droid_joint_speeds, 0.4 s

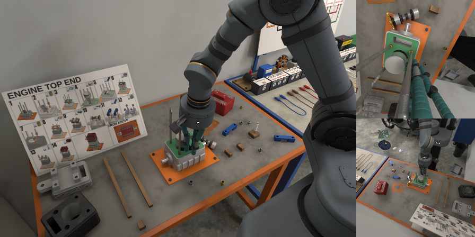R joints 42 -76 30 121 -11 30 60, 459 73 114, 6 0 -100, -51 -86 -4, 15. Torso joints 789. Base. Camera 35 383 684, 65 -39 -65, -50 -86 2

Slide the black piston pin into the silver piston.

[0.00, 0.00, 0.00, 0.00, 0.00, 0.00, -0.01, 0.77, 0.000, 0.000, 0.000, 0.000]
